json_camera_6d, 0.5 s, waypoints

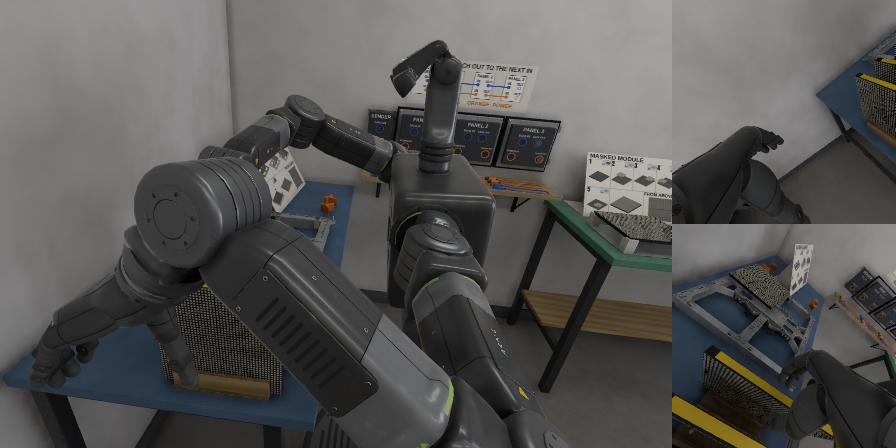R -202 56 746, -8 94 34, 9 -34 94, 42, tips 15 19 124, 24 75 125, 6 75 125, -10 40 66, -22 39 59. L -205 144 359, -7 89 44, 99 12 -8, 96, tips 15 12 123, 21 -106 124, 4 -106 125, -13 -107 122, -28 -104 102. Base. Camera 651, 7 -89 -44
{"right": {"position": [-0.202, 0.056, 0.746], "rotation": [-0.992, -0.111, 0.060, 0.094, -0.337, 0.937], "gripper": 0.042, "thumb": [0.015, 0.019, 0.124], "index": [0.024, 0.075, 0.125], "middle": [0.006, 0.075, 0.125], "ring": [-0.010, 0.040, 0.066], "little": [-0.022, 0.039, 0.059]}, "left": {"position": [-0.205, 0.144, 0.359], "rotation": [0.127, -0.432, 0.893, 0.989, 0.119, -0.083], "gripper": 0.096, "thumb": [0.015, 0.012, 0.123], "index": [0.021, -0.106, 0.124], "middle": [0.004, -0.106, 0.125], "ring": [-0.013, -0.107, 0.122], "little": [-0.028, -0.104, 0.102]}, "base": [0.000, 0.000, 0.000]}

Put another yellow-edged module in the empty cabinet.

{"right": {"position": [-0.204, 0.072, 0.754], "rotation": [-0.991, -0.112, 0.068, 0.103, -0.344, 0.933], "gripper": 0.042, "thumb": [0.015, 0.018, 0.124], "index": [0.024, 0.075, 0.125], "middle": [0.006, 0.075, 0.125], "ring": [-0.010, 0.040, 0.066], "little": [-0.021, 0.039, 0.059]}, "left": {"position": [-0.206, 0.144, 0.359], "rotation": [0.128, -0.431, 0.893, 0.989, 0.120, -0.084], "gripper": 0.096, "thumb": [0.015, 0.012, 0.123], "index": [0.021, -0.106, 0.124], "middle": [0.004, -0.106, 0.125], "ring": [-0.013, -0.107, 0.122], "little": [-0.028, -0.104, 0.102]}, "base": [0.000, 0.000, 0.000]}
